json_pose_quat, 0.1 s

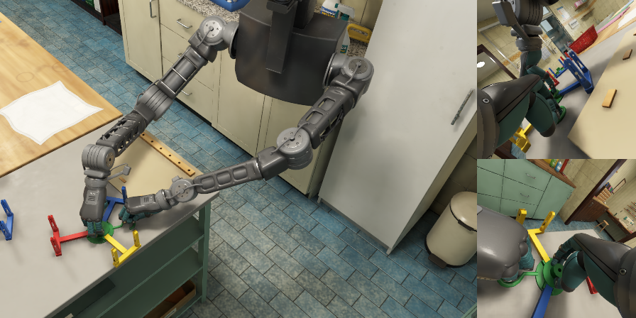R 711 -295 30, 1 -1 -100, 95 31 0, 22, tips 3 29 122, 24 61 123, 7 70 124, -10 41 60. L 648 -243 12, 34 -32 -89, -50 74 -46, 0, tips 21 -44 80, 18 -42 122, 6 -44 75, -10 -40 67. Base. Camera 1269 327 1149, -66 -24 -72, -41 91 8
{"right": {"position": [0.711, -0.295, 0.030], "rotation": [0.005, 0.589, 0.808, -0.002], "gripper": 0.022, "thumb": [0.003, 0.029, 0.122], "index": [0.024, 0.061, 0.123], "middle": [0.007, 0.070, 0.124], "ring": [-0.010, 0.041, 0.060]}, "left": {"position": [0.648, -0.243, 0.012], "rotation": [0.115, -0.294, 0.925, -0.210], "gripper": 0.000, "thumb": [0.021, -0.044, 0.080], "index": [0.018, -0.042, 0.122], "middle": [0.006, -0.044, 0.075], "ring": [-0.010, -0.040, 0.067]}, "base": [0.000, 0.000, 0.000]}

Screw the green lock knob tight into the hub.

{"right": {"position": [0.699, -0.300, 0.001], "rotation": [-0.007, 0.520, 0.854, -0.011], "gripper": 0.007, "thumb": [0.016, 0.049, 0.118], "index": [0.022, 0.055, 0.122], "middle": [0.006, 0.063, 0.122], "ring": [-0.010, 0.041, 0.061]}, "left": {"position": [0.643, -0.239, 0.004], "rotation": [0.115, -0.296, 0.926, -0.205], "thumb": [0.021, -0.044, 0.081], "index": [0.020, -0.034, 0.118]}}
